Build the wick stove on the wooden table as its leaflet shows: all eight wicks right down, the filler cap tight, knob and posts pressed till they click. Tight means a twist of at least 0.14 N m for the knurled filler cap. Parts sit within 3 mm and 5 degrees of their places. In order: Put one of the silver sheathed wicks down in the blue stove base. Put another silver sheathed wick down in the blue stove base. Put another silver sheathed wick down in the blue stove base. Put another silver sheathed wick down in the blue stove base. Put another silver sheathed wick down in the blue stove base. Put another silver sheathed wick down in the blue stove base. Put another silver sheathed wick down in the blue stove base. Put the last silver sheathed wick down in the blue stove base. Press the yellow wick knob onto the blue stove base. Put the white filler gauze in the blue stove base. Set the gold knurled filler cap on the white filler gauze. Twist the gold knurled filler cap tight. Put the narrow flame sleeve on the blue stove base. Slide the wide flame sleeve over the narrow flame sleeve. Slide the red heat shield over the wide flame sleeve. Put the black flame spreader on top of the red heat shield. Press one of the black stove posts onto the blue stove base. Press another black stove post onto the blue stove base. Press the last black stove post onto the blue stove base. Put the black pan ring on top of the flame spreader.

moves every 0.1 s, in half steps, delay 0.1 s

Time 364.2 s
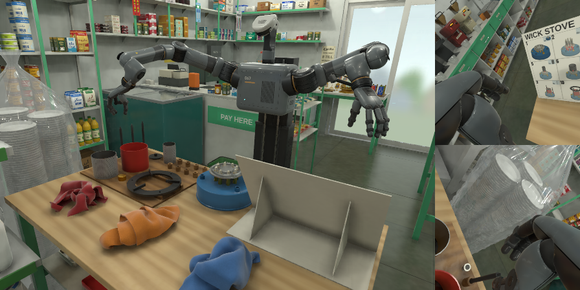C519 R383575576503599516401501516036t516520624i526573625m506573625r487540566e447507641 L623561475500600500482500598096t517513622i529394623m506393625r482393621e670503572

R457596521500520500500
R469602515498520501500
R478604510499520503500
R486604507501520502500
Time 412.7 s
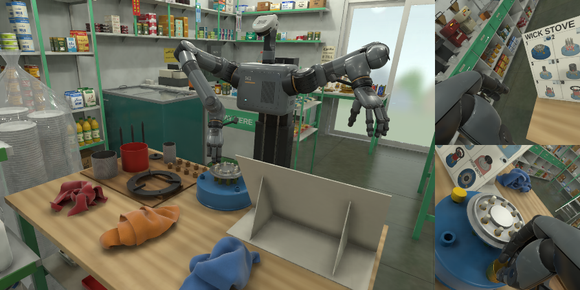C519 R502613527500600500485500401005t516534624i524556624m506556624r487540567e462506601 L623561476500600500482500598096t517513622i529394623m506393625r482393621e670503572

R496514497500602500500
R496514497500612500500t502505499i500503501e549536435
R497514499501612502500t502506499
R497514499501610502500
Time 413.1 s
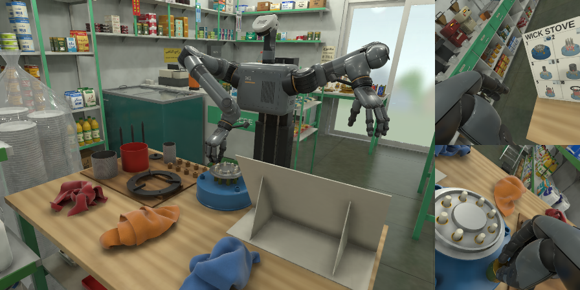C519 R502613526501600500422500438005t517535624i524556624m506556624r487540567e468512592 L623561476500600500482500598096t517513622i529394623m506393625r482393621e670503572

R497514499503612501500
R497514499503612501500t502506498e548550457
R496514500503612501500e546554463
R496514500501612502500m500501500
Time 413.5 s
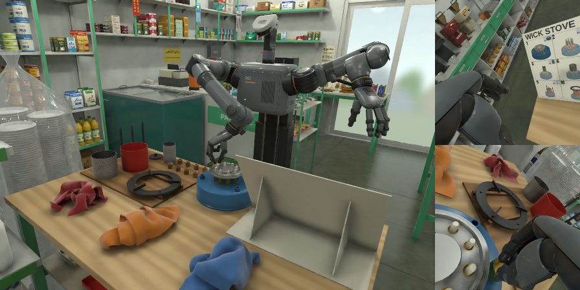C519 R501613526500600500401500516003t517537623i524557624m506557625r487540567e478521582 L623561475500600500482500598096t517513622i529394623m506393625r482393621e670503572

R498514501501612502500
R498514501502610499500t499500500i500504501
R499514503502610499500t498497501
R499512503500612500500t498496502i500505502m500500501
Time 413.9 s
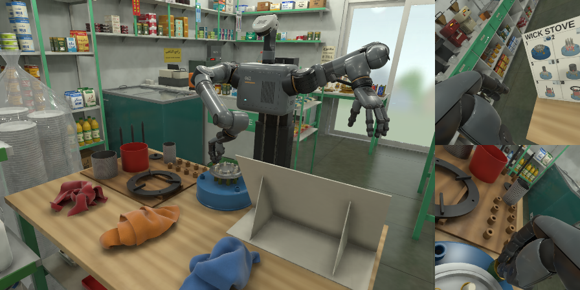C519 R501613526500600500446500584000t518541622i524555624m506558624r487540567e484533578 L623561475500600500482500598096t517513622i529394623m506393625r482393621e670503572

R501512502500612500500
R501512502502610499500t499495502m500499501
R501514502502592499500t499495501i500505501
R501514502502550499500t499495501m500499500
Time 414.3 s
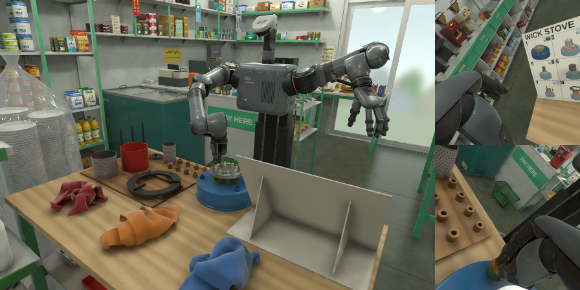C519 R500613526500600500524500597001t517539623i524556625m506558625r487540567e482542580 L623561475500600500482500598096t517513622i529394623m506393625r482393621e670503572

R501514502502516499500t498494501
hold
Rt498494501
R501510502t498493501
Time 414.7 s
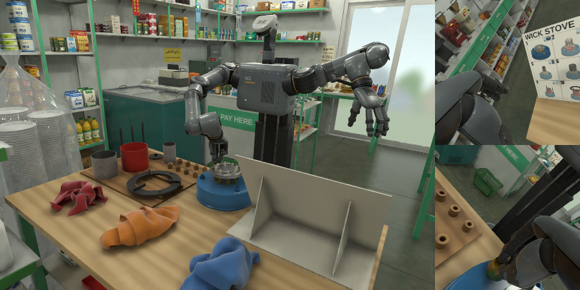C519 R500613526500600500537500593002t517539623i524557625m506557625r487540567e479544581 L623561475500600500482500598096t517513622i529394623m506393625r482393621e670503572

R500500500
R500494500500484500500
R503494501500442500500t500499501i500502501
R503496501500406500500t501503500i500498500
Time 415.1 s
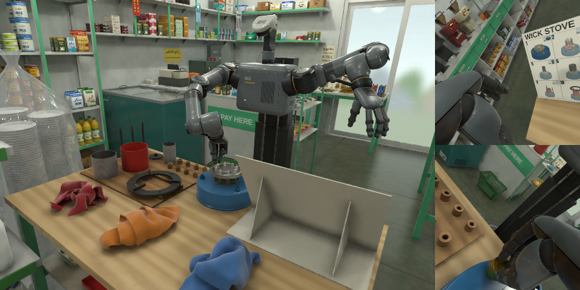C519 R500613526500600500527500596010t516533624i525561625m506557625r487540567e479543581 L623561475500600500482500598096t517513622i529394623m506393625r482393621e670503572

R503498501500392500500t501504499i500496499
R501498502501390502500
R499500503499390503500
R500500500498392501500
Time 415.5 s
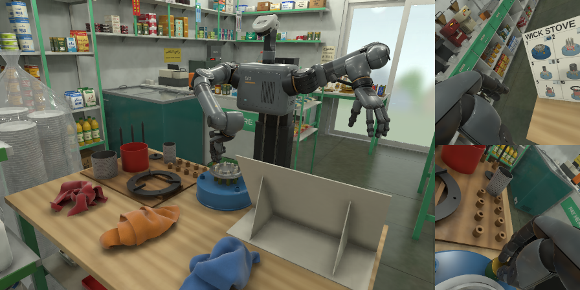C519 R501612526500600500448500585004t517536623i524557625m506557625r487540567e484536578 L624561475500600500482500598096t517513622i529394623m506393625r482393621e670503572

R500500500500392500500
R501498502500392500500
R501498502500392500500
R501498502500392500500
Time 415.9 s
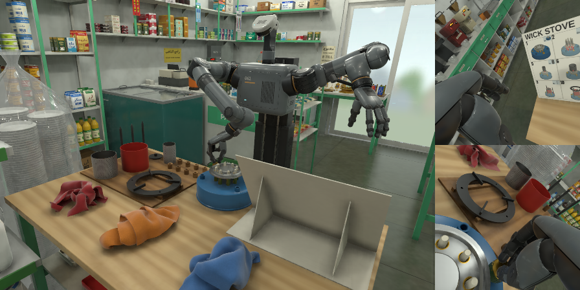C519 R501612526500600500402500518004t517536623i524557625m506557625r487540567e480524580 L623561475500600500482500598096t517513622i529394623m506393625r482393621e670503572

R499500503500394500500e464446537
R499500503500392500500
R501500502500392500500
R501500502499392498500
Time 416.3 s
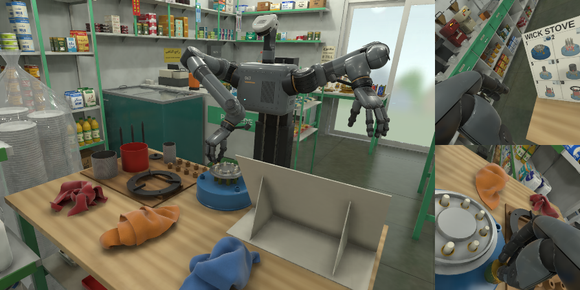C519 R501612526499600500420500440004t517536623i524557625m506557625r487540567e472512589 L623561475500600500482500598096t517513622i529394623m506393625r482393621e670503572

R499500503501392497500
R496498502499404498500
R496498500499434498500
R497500499499458498500e494486516
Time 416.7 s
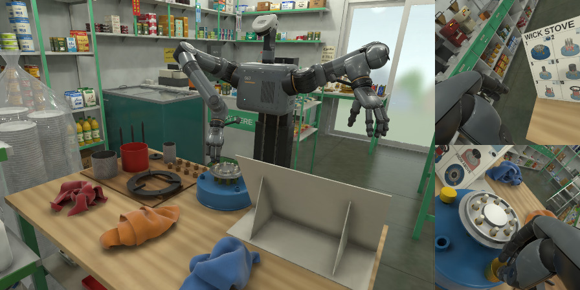C519 R501612527499600500483500401004t517536623i524557625m506557625r487540567e462507601 L623561475500600500482500598096t517513622i529394623m506393625r482393621e670503572

R499502498502466499500
R500502500502468499500
R502502504501466497500e521472492
R499502503501468497500e539460479
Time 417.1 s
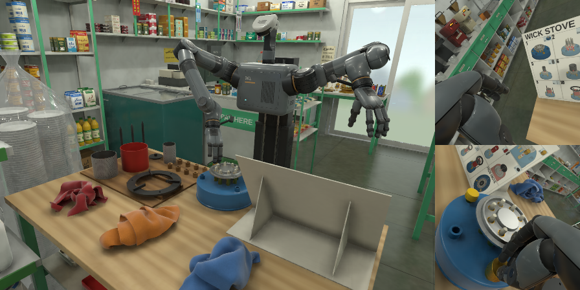C519 R502613527500600501511501401004t517536623i524557625m506557625r487540567e462504603 L623561475500600500482500598096t517513622i529394623m506393625r482393621e670503572

R496506495498482501500e535474477
R496514497498496501500e522492481
R500516504502510499500e523492483
R499514503502520499500e516498486
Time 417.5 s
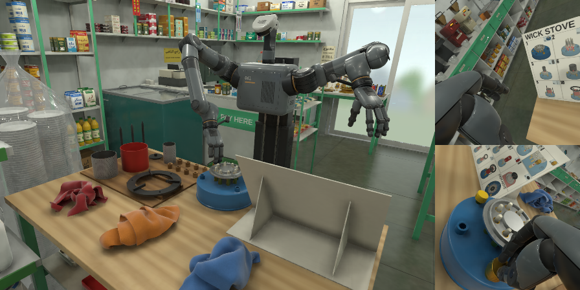C519 R501613527500600500521500402004t516536623i524557624m506557625r487540567e469498599 L623561475500600500482500598096t517513622i529394623m506393625r482393621e670503572

R498514501503524501500t501500501e490516498
R498514501500524500500e474528506
R498514501500524500500t502501501e476532505
R497514499500526500500i500501500
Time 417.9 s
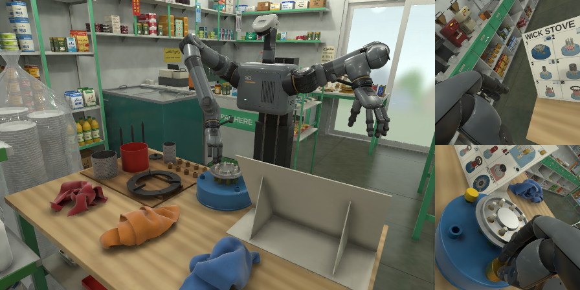C519 R501613527500600500505500400003t516537623i524557624m506557625r487540567e469498598 L623561476500600500482500598096t517513622i529394623m506393625r482393621e670503572

R499514498500526500500
R499514498500526500500t503499500
R499514498500528500500
R499514498500554500500
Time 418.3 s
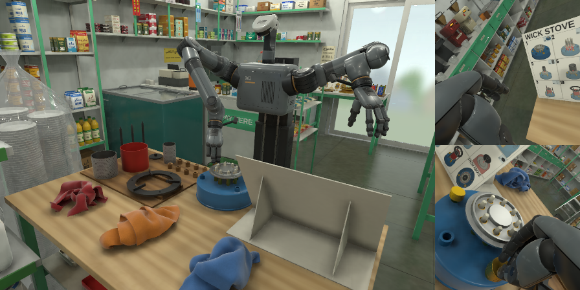C519 R501613527500600500486500401004t516537624i524557624m506557625r487540567e466502599 L623561476500600500482500598096t517513622i529394623m506393625r482393621e670503572

R500514500501588502500e524530458
R501514497501608502500e542534443
R501514497499610503500e547540440
R501514497499612503500e547544445
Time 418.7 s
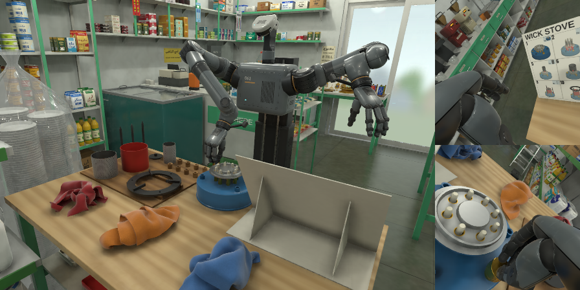C519 R501613527501600500428501430004t517536624i524557624m506557625r487540567e470506592 L623561476500600500482500598096t517513622i529394623m506393625r482393621e670503572

R501514497501610502500
R499514498501610502500
R499514498501612502500i500499500
R499514498501612502500m500501499e540556468
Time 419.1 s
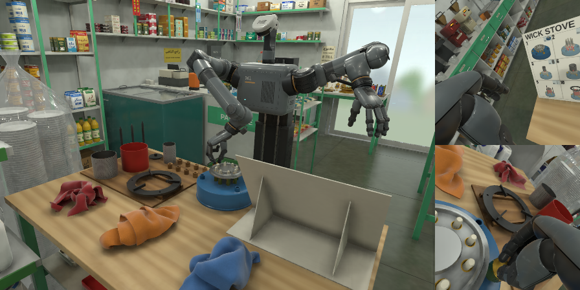C519 R501613526501600500400501506003t517537623i524557624m506557625r487540567e479516582 L623561476500600500482500598096t517513622i529394623m506393625r482393621e670503572

R499514498501612502500
R499514498501610502500
R497514499502610499500m500500501
R496512500502612499500
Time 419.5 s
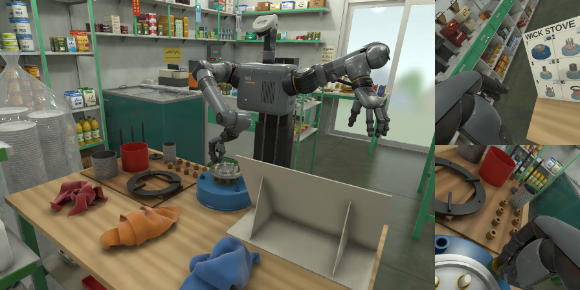C519 R502613526500600499438500578002t516538623i524556624m506557624r487540567e486527577 L624561475500600500482500598096t517513622i529394623m506393625r482393621e670503572

R494512501503610501500t503497501i500501501
R495512503503610501500t503498501i500502501
R496512502503608501500i500504502m500499500
R498510501502574499500
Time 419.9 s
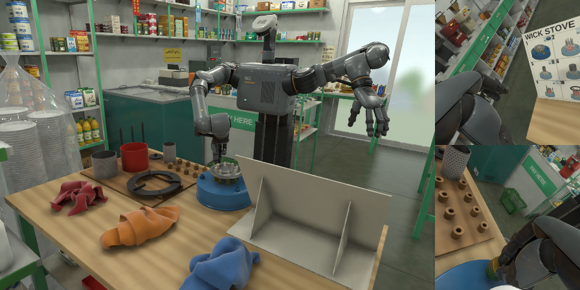C519 R501613526500600500515500599004t519535624i524553624m506558624r487540567e484538578 L623561475500600500482500598096t517513622i529394623m506393625r482393621e670503572

R498510501500530500500t500501500i501506502
Rt499501500i501507502
Ri501508502
Rt498500499i501510502
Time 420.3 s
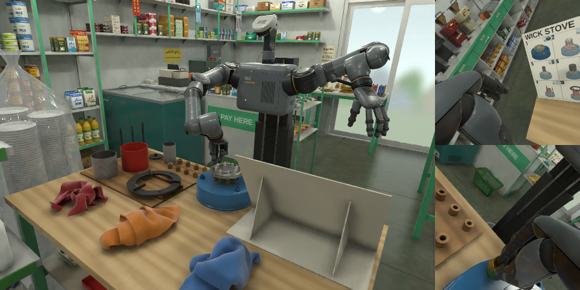C519 R501613526500600500538500593003t519536624i524553624m506558624r487540567e480541581 L623561475500600500482500598096t517513622i529394623m506393625r482393621e670503572

R499502503t498493500i502517502m500506501
R499494503502498499500t499487499i502522501m500514500
R501492502502466499500t500483500i502526500m500519500
R501494502500426500500t500487500i502516499m500513500
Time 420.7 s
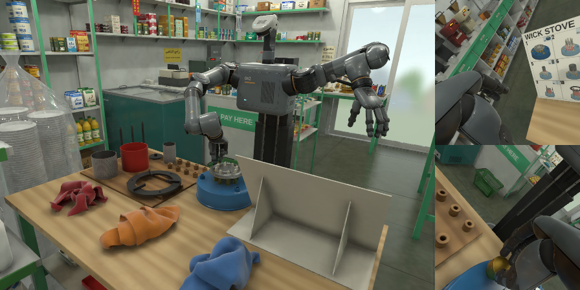C519 R500613526501600500533500594024t517528624i526571625m506566625r487540567e479541581 L623561475500600500482500598096t517513622i529394623m506393625r482393621e670503572

R504498503499406503500i500503500
R504500500500400500500t498495500i500495500
R506500499500398500500t496494500
R505502497500400500500t495491501
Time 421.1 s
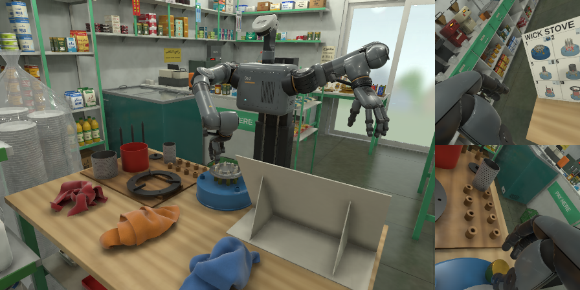C519 R500612526500600500464500593036t520525623i526578625m506576625r487540567e484534578 L623561475500600500482500598096t517513622i529394623m506393625r482393621e670503572

R504502498501400502500t496489501
R504504498501398502500t497487501e495442509
R504502498500400500500t498488501
R503500501500402500500t500490500
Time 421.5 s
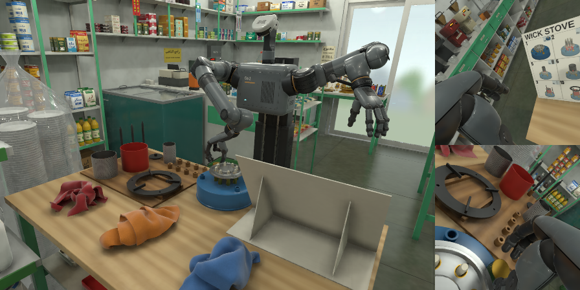C519 R501612526500600500409500542042t515517623i526576625m506576625r487540567e484523578 L623561475500600500482500598096t517513622i529394623m506393625r482393621e670503572

R501498502500402500500t501499500
R499498503500400500500t502505500
R499498503500400500500
R499500503500404500500
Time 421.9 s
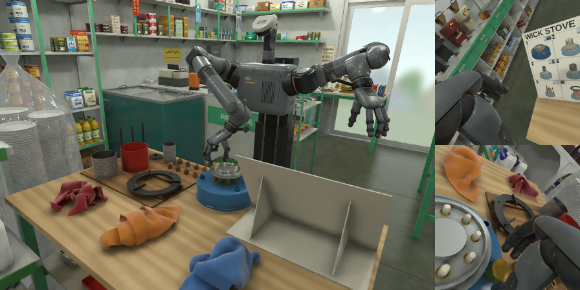C519 R501612526500600501405500468045t516515624i526576625m506576625r487540567e478512584 L623561475500600500482500598096t517513622i529394623m506393625r482393621e670503572

R501500502499436498500t501502500
R501500502499476498500
hold
hold
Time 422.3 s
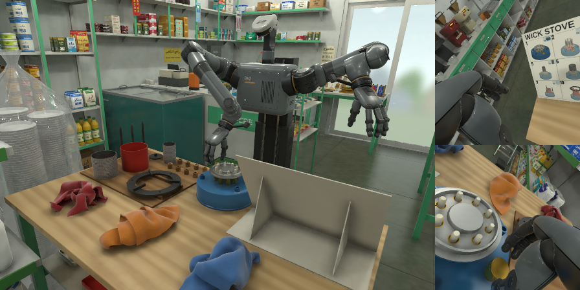C519 R501612527500600500425500434042t517517624i526576625m506576625r487540567e472507590 L623561475500600500482500598096t517513622i529394623m506393625r482393621e670503572

R501506497
R502514499498502501500
R500520500
R500522500500502500500
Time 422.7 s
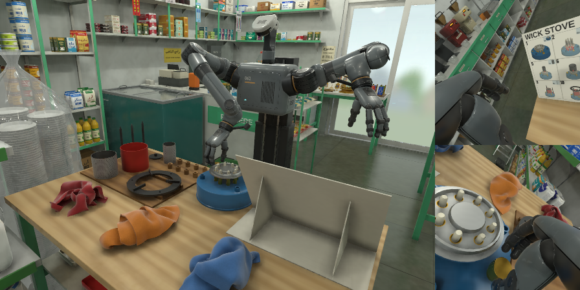C519 R502614526500600500424500435042t517517624i526576625m506576625r487540567e473508589 L623561475500600500482500598096t517513622i529394623m506393625r482393621e670503572

R500516500
R500508500
R500504500
hold
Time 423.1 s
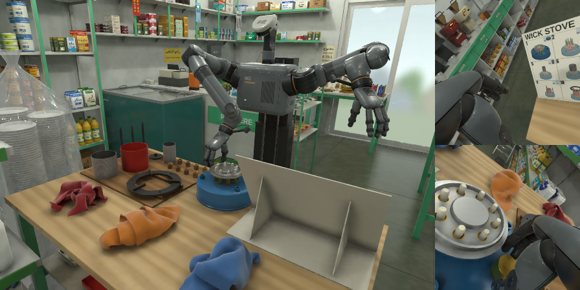C519 R502617526500600500424500435042t517517624i526576625m506576625r487540567e473510588 L623561475500600500482500598096t517513622i529394623m506393625r482393621e670503572

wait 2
Rt500505500i500495500m500495500
hold
R498498501500502500500t500505500i500495500m500494500
Rt500504500i500495500m500494500
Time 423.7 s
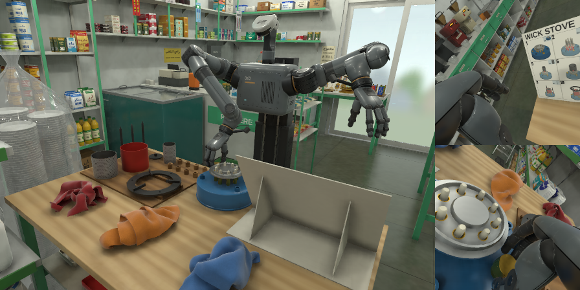C519 R502618526500600500424500435035t517520624i526573625m506572625r487540567e473511588 L623561475500600500482500598096t517513622i529394623m506393625r482393621e670503572

R500500500t500504500i500495500m500494500
R500500500500506500500t500501500i500495500m500499500
R501500502500524500500t500499500i500498500
R501502502500544500500t500508498i500497499m500495498r500500499
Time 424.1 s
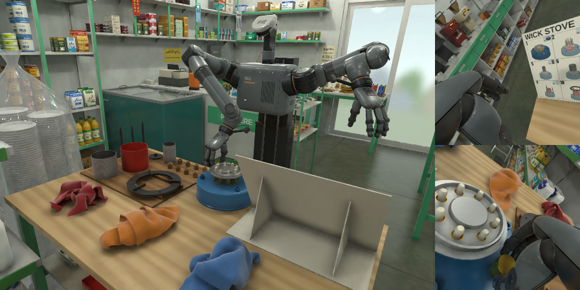C519 R501617526500600500422500437029t517523624i525568625m506568625r487540567e474511588 L623561475500600500482500598096t517513622i529394623m506393625r482393621e670503572

R500502500500556500500t501516496i500494498m500491497r500500497
R500500500500560500500t502519495i499492497m500490496
R500500500500558500500t503515496i499493498m500492497r500500497
R501500502500558500500m500491497r500500497
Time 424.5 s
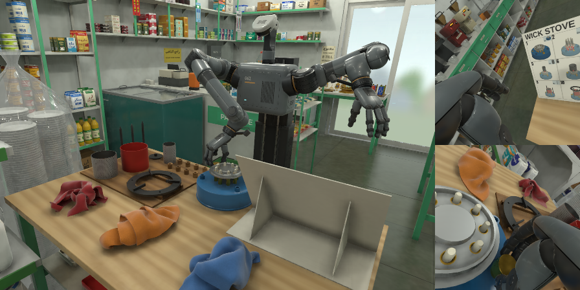C519 R501617526500600500404500472026t515525623i525567624m506568625r487540564e478515583 L623561475500600500482500598096t517513622i529394623m506393625r482393621e670503572

R501498502500560500500t505517496i499492498m500490497r500500497
R501500502502556499500t506519495i499491498m500489496r500500497
R501498502500534500500r500500497
R501498502500498500500t508519495
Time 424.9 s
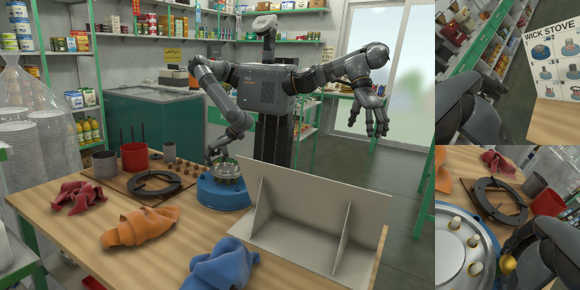C519 R501618526500600500401500515026t513525623i525567624m506568625r487541561e482522580 L623561475500600500482500598096t517513622i529394623m506393625r482393621e670503572

Rr500501497
hold
hold
Rt507519495r500501499
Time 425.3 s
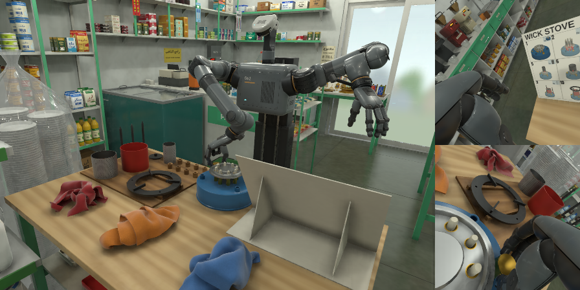C519 R501618526500600500401500514026t514525623i525568625m506567625r487541557e481522580 L623561475500600500482500598096t517513622i529394623m506393625r482393621e670503572

Rt507517496i499491498m500491497
Rt503508499i500496499m500496499
Rt499500500i500501500m500501500r500499501
Rt500499500
Rt500499500i500502500m500502500
Rt501498500i500502500m500502500
Rt501496500i500504500m500503500
Rt502495500i500505500m500506499r500499504
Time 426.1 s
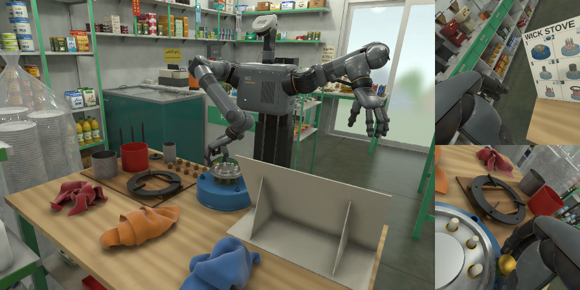C519 R501617526500600500401500514032t514522623i526571625m506571625r487541558e481522580 L623561475500600500482500598096t517513622i529394623m506393625r482393621e670503572

Rt502497500m500504499r500499505
Rr500499506
Rr500500505
R500490500r500500504
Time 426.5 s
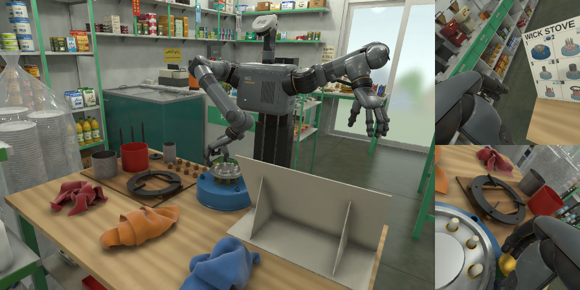C519 R501617526500600500401500514040t516518623i526575625m506575624r487540563e482522580 L623561475500600500482500598096t517513622i529394623m506393625r482393621e670503572

R500474500
R498462501
R498458501
R500468500
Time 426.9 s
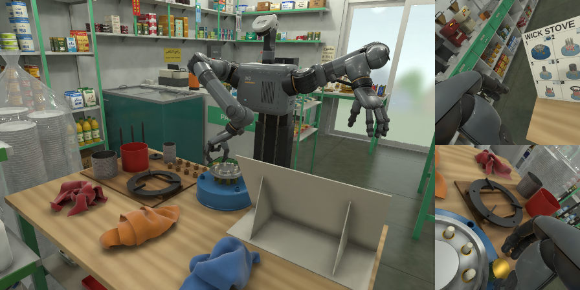C519 R501611526500600500401500514040t516518623i526575625m506575624r487540566e481519581 L623561475500600500482500598096t517513622i529394623m506393625r482393621e670503572

hold
R500498500
hold
Rt501499500i500501500m500501500
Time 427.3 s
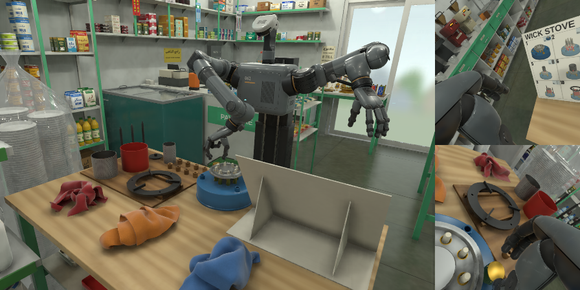C519 R501608526500600500401500514040t516518623i526575625m506575624r487540566e480516582 L623561475500600500482500598096t517513622i529394623m506393625r482393621e670503572

R491500509500498500500t501493500i501507500m500507500
R477500522500496500500t500488500i501512500m500512500
R462498536500494500500t500483500i502516500m500516500
R448498549500492500500t500486500i501513500m500513500
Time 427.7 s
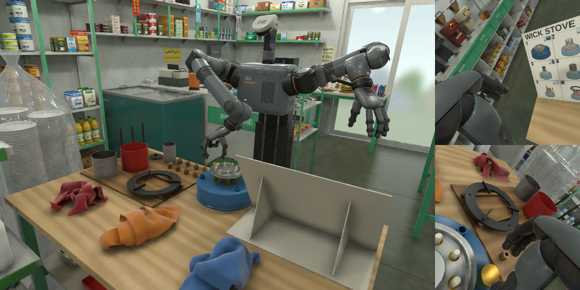C519 R498608529500600500401500512057t517510623i527584625m506584624r487540566e478515583 L623561475500600500482500598096t517513622i529394623m506393625r482393621e670503572

R436498561500492500500
R429498569500490500500
R424498573500488500500t500499500
R422498574500488500500
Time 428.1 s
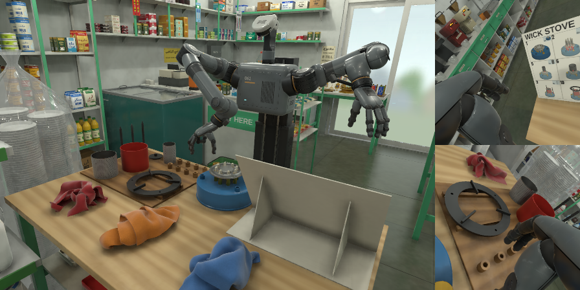C519 R484608543500600499400500504079t517499623i528594625m506594624r487540566e466510595 L623561475500600500482500598096t517513622i529394623m506393625r482393621e670503572

R424498573500490500500
R424496573501490502500
R421496573501488502500e468476592
R421498573501488502500
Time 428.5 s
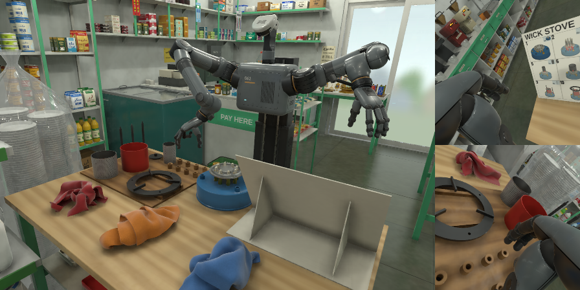C519 R467608559500600499400500495079t517499623i528594625m506594624r487540566e455504614 L623561475500600500482500598096t517513622i529394623m506393625r482393621e670503572

R424498573501490502500
R426498573502490499500e476510622
R433498565502490499500e480528627
R442498556500492500500e494530609
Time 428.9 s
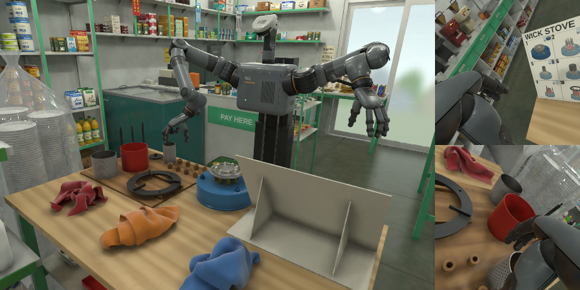C519 R450607575501600500401501487079t517499623i528594625m506594624r487540566e449503639 L623561475500600500482500598096t517513622i529394623m506393625r482393621e670503572

R456498543501494502500e503518581
R470500530501496502500e504514556
R484500514e502510532
R494500505
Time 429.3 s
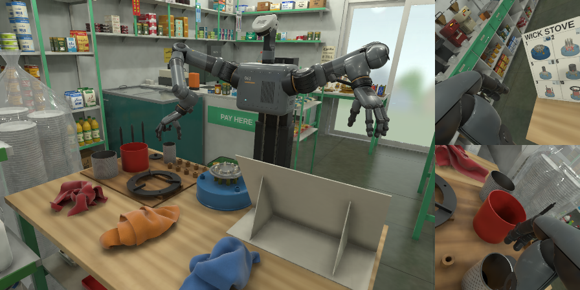C519 R442607584500600500402500482079t517499623i528594625m506594624r487540566e449508658 L623561475500600500482500598096t517513622i529394623m506393625r482393621e670503572

hold
hold
R502506499t500502500m500498500
R501512497t500506500i500496500m500495500
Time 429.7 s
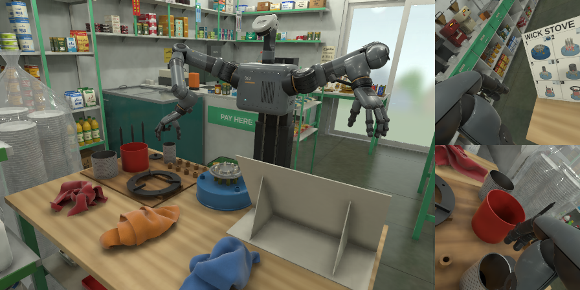C519 R441607584500600500402500482079t517499623i528594625m506594624r487540566e449508660 L623561475500600500482500598096t517513622i529394623m506393625r482393621e670503572

R501518497500498500500m500495500
R502526499t500506500i500496500m500495500
R502536499t500506500i500496500m500495500
R502538499t500505500i500496500m500495500
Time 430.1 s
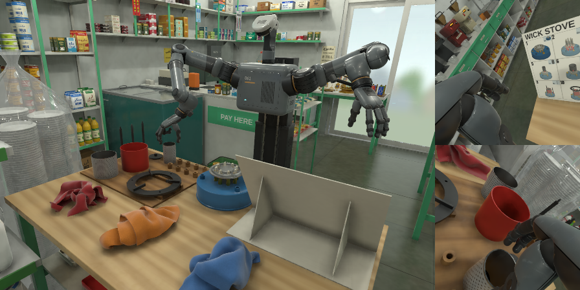C519 R442612584500600500402500482067t517505623i528590625m506588624r487540566e448509656 L623561475500600500482500598096t517513622i529394623m506393625r482393621e670503572

R500530500t500505500i500496500m500495500
R500516500t500505500i500496500m500499500
R500506500t500500501i500496500m500501500
Rt500499500i500496500
